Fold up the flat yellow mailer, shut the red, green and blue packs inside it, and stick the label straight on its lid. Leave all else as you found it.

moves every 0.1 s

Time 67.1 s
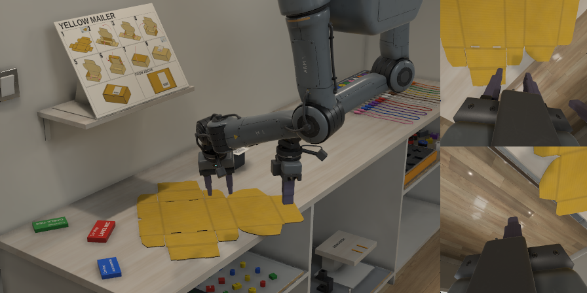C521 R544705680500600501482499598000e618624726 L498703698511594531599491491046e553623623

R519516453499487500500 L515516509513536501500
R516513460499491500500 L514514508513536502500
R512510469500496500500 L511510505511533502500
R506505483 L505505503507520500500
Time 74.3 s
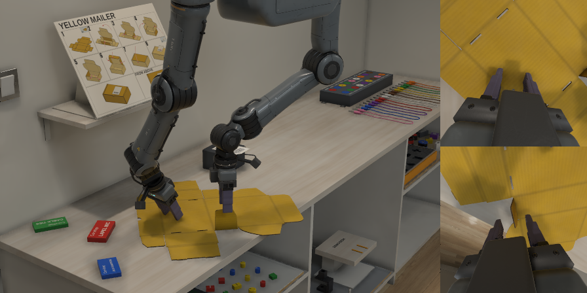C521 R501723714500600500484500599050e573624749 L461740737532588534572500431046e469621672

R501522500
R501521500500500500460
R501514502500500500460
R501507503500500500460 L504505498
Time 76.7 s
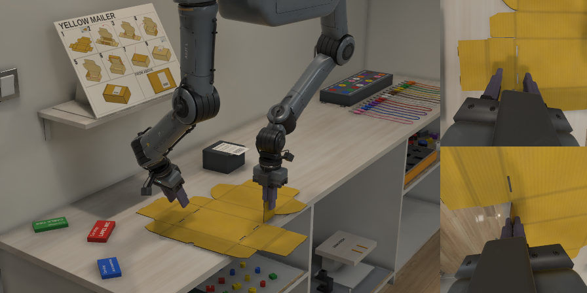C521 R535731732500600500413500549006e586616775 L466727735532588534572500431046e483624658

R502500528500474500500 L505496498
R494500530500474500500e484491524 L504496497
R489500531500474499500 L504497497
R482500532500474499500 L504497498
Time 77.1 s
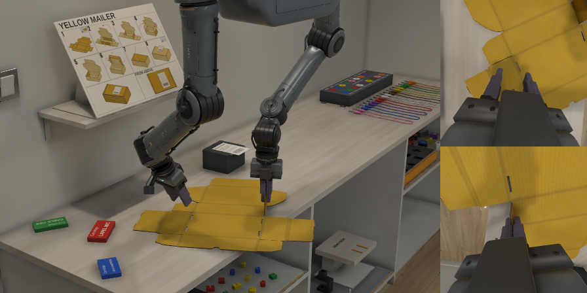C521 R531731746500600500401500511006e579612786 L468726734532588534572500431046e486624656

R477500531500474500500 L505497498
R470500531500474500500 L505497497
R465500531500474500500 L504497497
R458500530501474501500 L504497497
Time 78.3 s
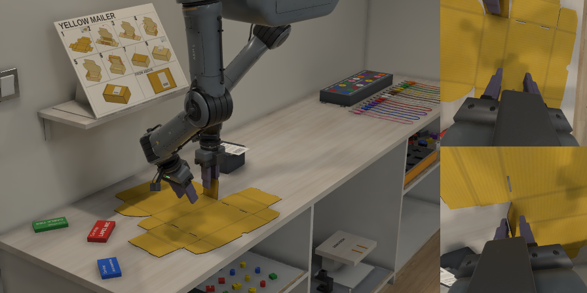C521 R489731773500600500431500428030e537605786 L473723731532588534572500431046e491624651

hold
hold
hold
R501499500
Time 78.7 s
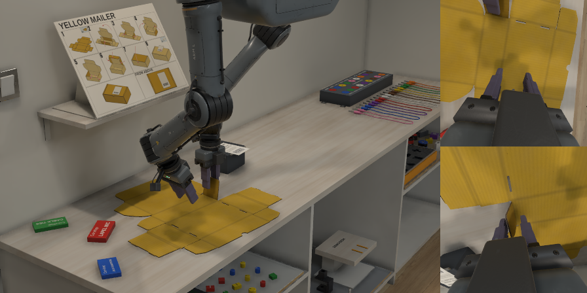C521 R489731773500600500431500428030e537605786 L473723731532588534572500431046e491624651

R501497500
R500490501
R500482500
R500475500 L500499500
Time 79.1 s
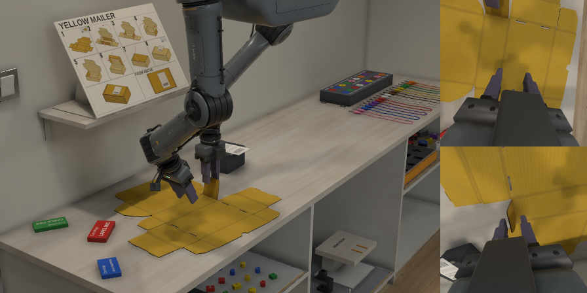C521 R489725773500600500431500428030e539603790 L473722731532588534572500431046e491624651

R500474500
R499484501
R500495500
hold
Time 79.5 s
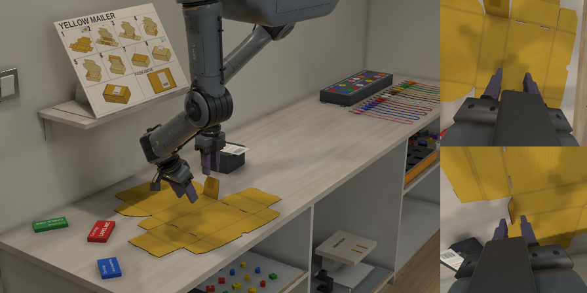C521 R489719773500600500431500428030e542600795 L473722731532588534572500431046e491624651

hold
R509503476500512500470 L505520505
R518504452500525500500 L509538509
R524505442500529500500e520520483 L509536507
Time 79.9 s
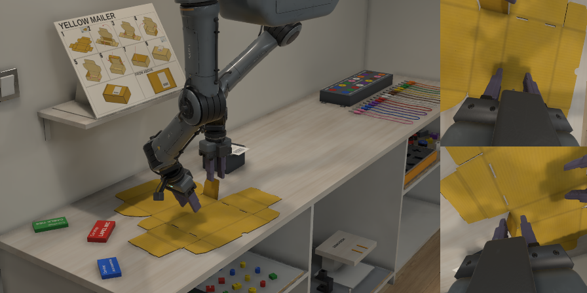C521 R493720763500600500419500442030e546604792 L475731733533588534572500431046e487624656

R522505445500529500500 L505525506
R521505445500529500500 L501515504
R522505445500529500500 L501509500
R522505444500529500500 L502506497
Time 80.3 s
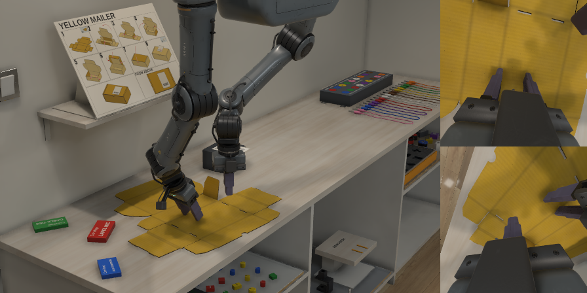C521 R503722739500600500401500483000e555613782 L476739735532588534572500431046e482624663

R521504445500529500500 L502505498
R521505445500529500500 L501505498
R520508446500529500500 L502506498
R515519450500529500500
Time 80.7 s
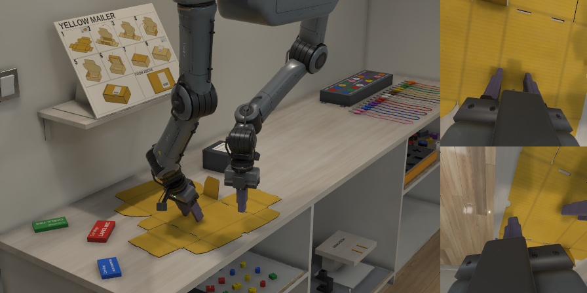C521 R514726712500600500406500533000e564620767 L476739735533588534572500431046e482624664

R507531457500529500500
R501534469500529500500
R498528480500526501500
R498518492500516501500
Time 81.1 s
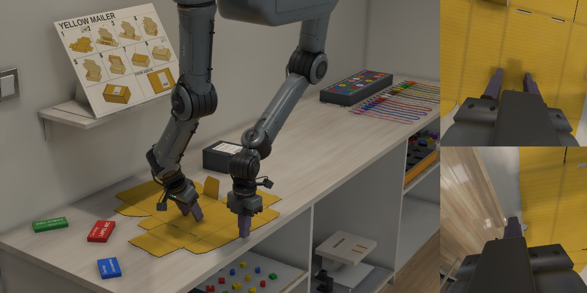C521 R514739700500600500425500566000e562624748 L476739735533588534572500431046e482624664

R499509499
R498505504
R497503504500500500500
R495502504
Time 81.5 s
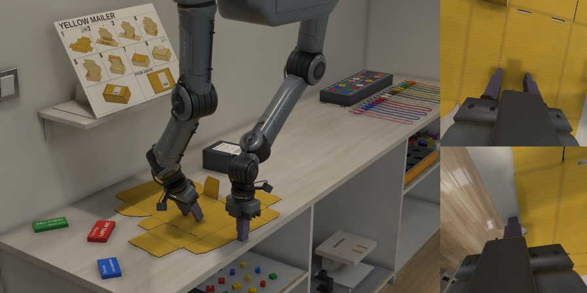C521 R513742700500600500428500570000e560624746 L476739735533588534572500431046e482624663

R495501505
R495500506
R495499506
R497497504502500502500
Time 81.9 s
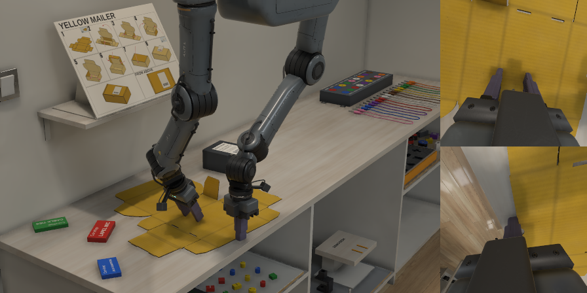C521 R512742701500600500428500570000e559624746 L476739735532588534572500431046e482624663

R497493504505500505500
R497489504507500507500
R496486505508500508500
R494483506509500509500
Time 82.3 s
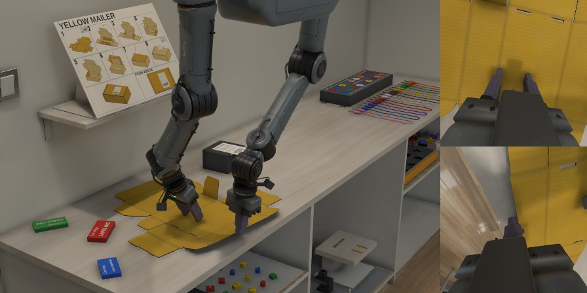C521 R511738702492599508428488569000e561624749 L476739735532588534572500431046e482624663

R492481508510500510500e493498515
R489479512511500511500
R485479515512500512500
R482482519511501511500
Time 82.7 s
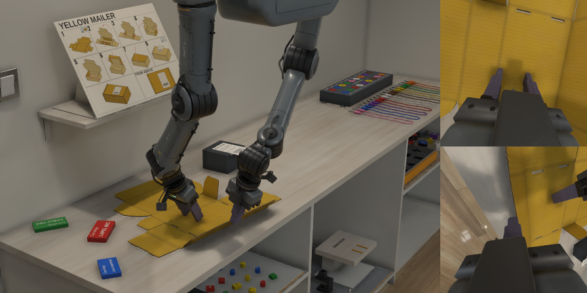C521 R507728706475594525432465565000e557623755 L476739735532588534572500431046e482624663

R480486522509501509500
R477492524507500507500
R476499525505500505500
R475507526
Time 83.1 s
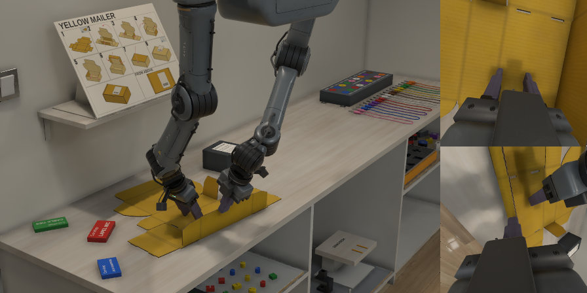C521 R497725716466588533437453562000e551621758 L476739735532588534572500431046e482624663

R477514525
R482524520
R491525512
R509498502498499498500
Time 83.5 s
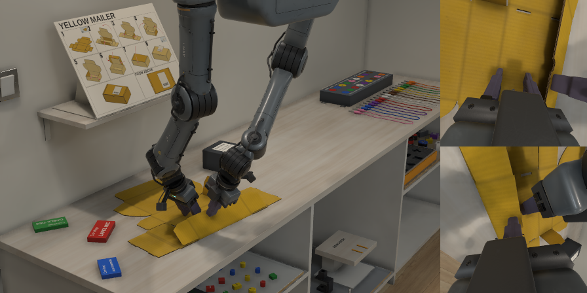C521 R490731723466588533437453562000e549621756 L476739735532588534572500431046e482624663

R527471494496499496540
R542466497494500493540
R550472499491500491540
R556484506490500490540
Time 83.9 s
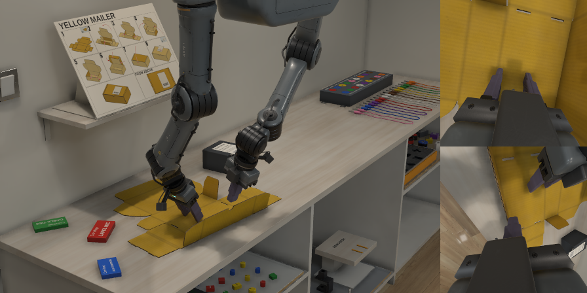C521 R508719722476594522432467566000e561619772 L476739735532588534572500431046e482624663

R560494512490500489540e551489527
R562499514490500489540
R561500514490500490540
R561502514490500490540
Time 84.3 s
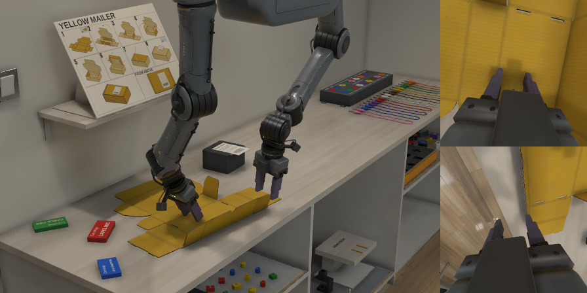C521 R535718729492599508428488569056e584613782 L476739735532588534572500431046e482624663

R558506515490500491531
R540524513493500493500
R518544512
R497544513e481513489
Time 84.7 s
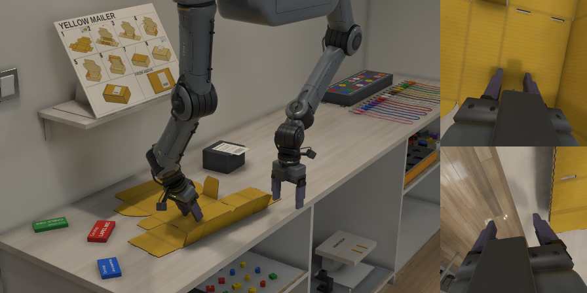C521 R548731735500600500428500569080e593611782 L476739735532588534572500431046e482624663

R488532518e479510494
R481517523
R479507524
R477502521
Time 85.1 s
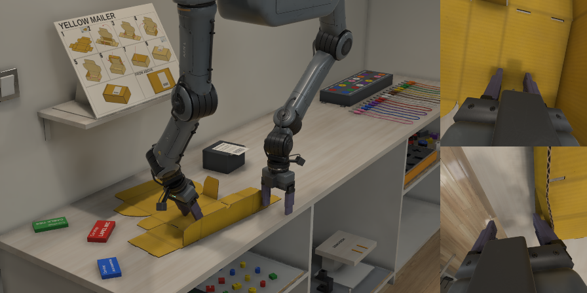C521 R541738743500600500428500569080e585614781 L476739735532588534572500431046e482624663

R474500514
R471499505
R469498499500500500460
R468497492500500500460
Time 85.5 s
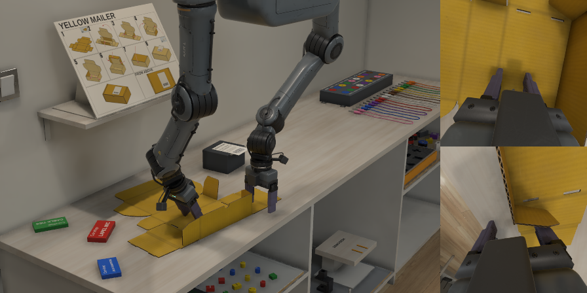C521 R527738746500600500428500569080e578616780 L476739735532588534572500431046e482624663

R470496487500500500460
R475494482
R482493480
R488494482500500500460
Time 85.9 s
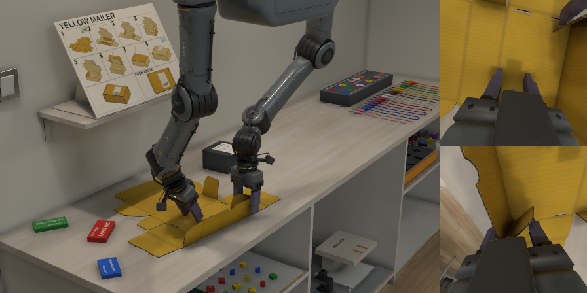C521 R517735739500600500428500569058e571618775 L476739735532588534572500431046e482624663

R492494486500500500460
R495496492499500500490
R499498497499500500466
hold
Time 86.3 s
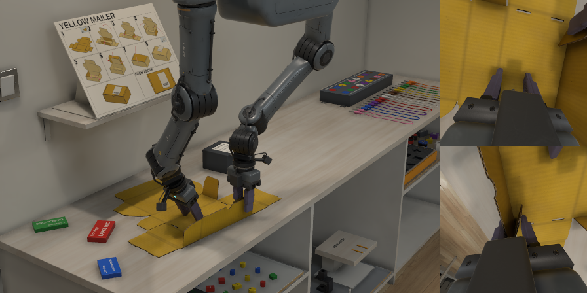C521 R515734735500600500428500569032e570619773 L476739735532588534572500431046e482624663

R501500500
hold
hold
hold
hold
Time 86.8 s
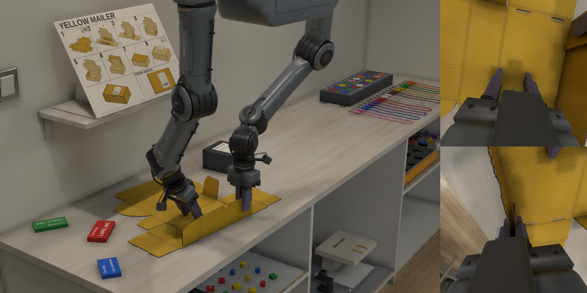C521 R515734735499600500428500570013e570619773 L476739735532588534572500431046e482624663

hold
hold
R503501500e496499502
Re497499502
hold
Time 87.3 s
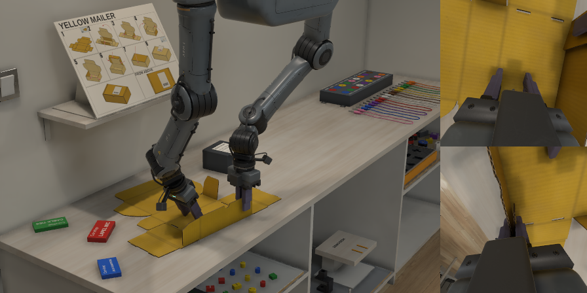C521 R515734735499600500428500570013e569618773 L476739735532588534572500431046e482624663

hold
R503501500500499499513
hold
hold
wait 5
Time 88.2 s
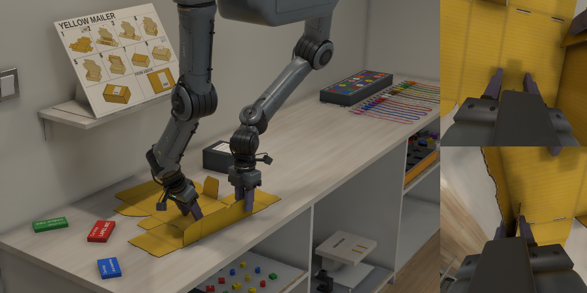C521 R515734735500600500428500570026e569619773 L476739735532588534572500431046e482624663

R500489499500501500500
R501466498500503500500
R505456507500512500500 L503506497498500502500
R511466524500529500500 L503507498494500506500
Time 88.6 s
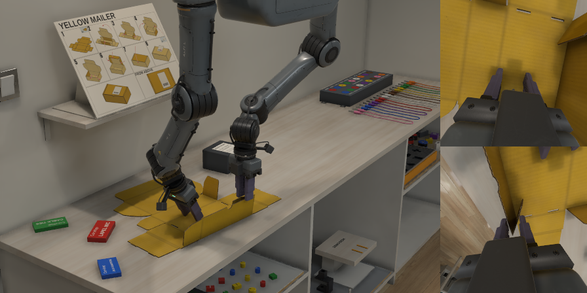C521 R516722736500600500434500575026e577617777 L476740735531589533572500431046e482624663

R517481539500541500474 L503508498490500509500
R521494548500545499500 L503508498488500511500
R522504552500546500500e531492499 L503508498488500512500
R523512551500545500500 L503508498488500512500
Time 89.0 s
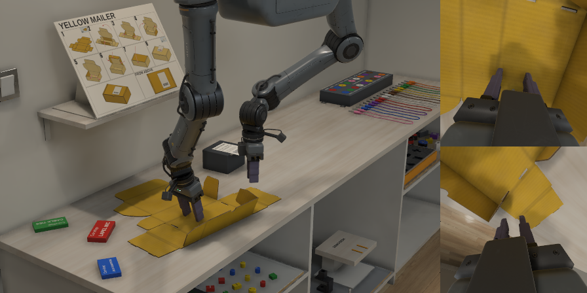C521 R522717753500600500485500599025e593613777 L476740735519596519572500431046e487624664

R524517549500545500500 L503508498491500509500
R523521546500545500500
R522522543500540500500
R519519536500529500500
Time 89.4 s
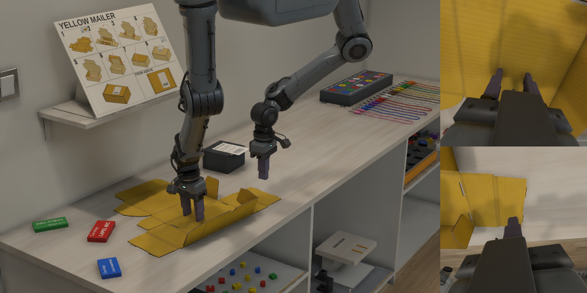C521 R533726777500600499557500582000e599613773 L476741735508599509572500431046e487624666

R514513525501517500500
R507506511501507500500 L503506498500500500500
hold
hold
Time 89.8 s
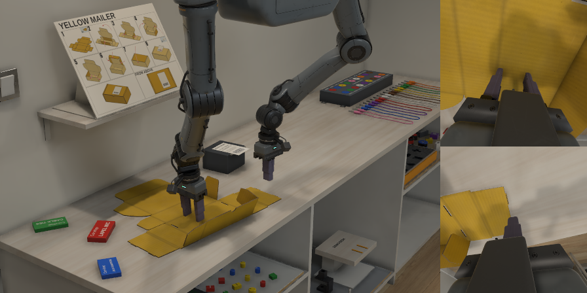C521 R536730783500600500570500572000e599613772 L476741735507599508572500431046e487624667

hold
hold
R503512503
R506523506
R506523505
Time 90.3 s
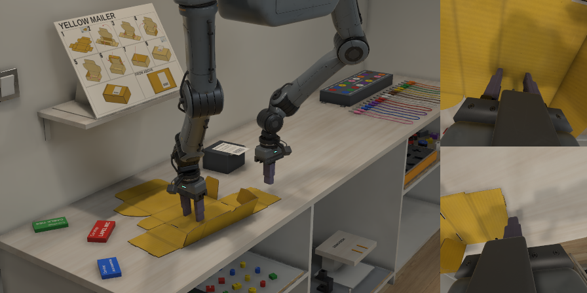C521 R537735785500600500569500572000e596615772 L476741735508599508572500431046e487624667

R505518504
R502512502
R500508499
R499505497
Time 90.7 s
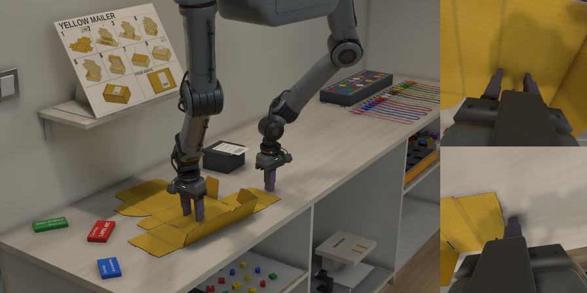C521 R538741786500600500569500572000e592616771 L476741735508599508572500431046e487624667

R497503496
R496502496
R496501495
R497501495
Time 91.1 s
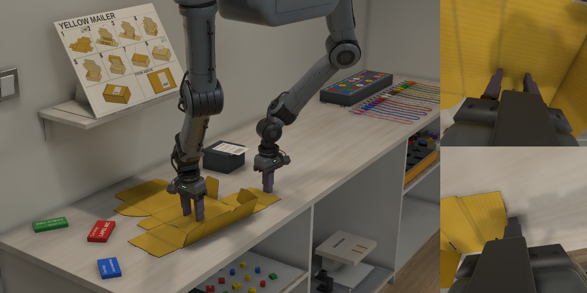C521 R536742784500600500569500572000e590617770 L476741735508599508572500431046e487624667

R498500496
R498497497498500502500
R498493497495500505500
R498489496493500507500
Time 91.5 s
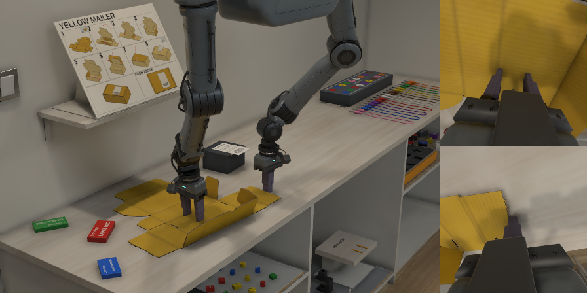C521 R536741783499600499569502572000e592616771 L476741735507599508572500431046e487624667

R497486495492500508500e512493508
R495484494491500509500
R492482491490499510500
R488480487489499512500
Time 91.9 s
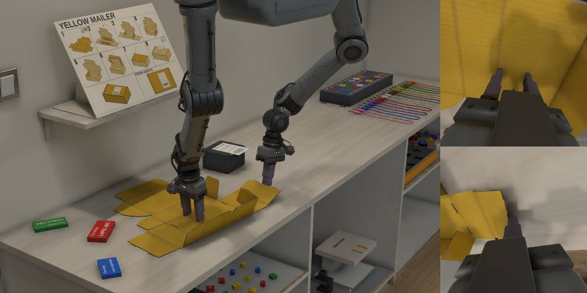C521 R535735783487598487568518571000e597613774 L476741735507599508572500431046e487623667

R485480484488500512500
R482482481490500510500
R479486478492500508500
R477491476494500506500
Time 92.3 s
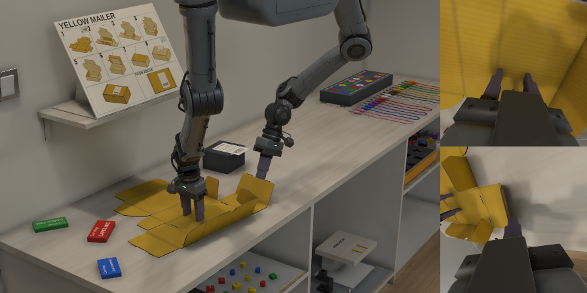C521 R528725775473592471564540566000e600612774 L476741735507599508572500431046e487623667

R480494479
R496489495500500500500
R513482512503500497500
R518482517508500492500
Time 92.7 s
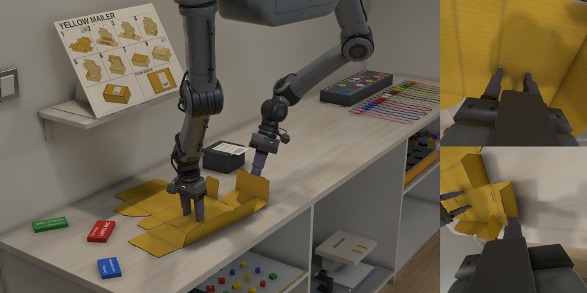C521 R525721772472591470563541566000e602611774 L476741735508599508572500431046e487623667

R512485511512500488500 L503503496501500499534
R497491496511500489500 L503488489e511502478
R483496482508500492500 L503471481500500500500
R473498471507500493500 L501459476499500501500
